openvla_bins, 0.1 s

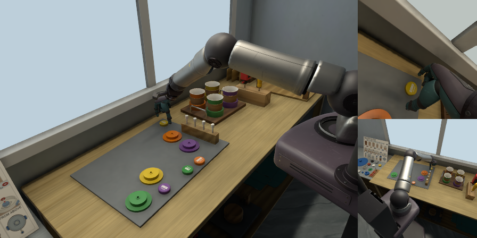R -74 -6 1240, 6 87 49, -65 -34 68, 56, tips 15 -2 125, 15 94 125, 6 43 74, -10 40 66, -21 39 60. Base. Camera 645, -5 -87 -49

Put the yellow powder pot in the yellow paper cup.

128 131 130 128 128 128 113 128 129 128 128 128 128 128 128 128 128 128 128 128 128 128 128 128 128
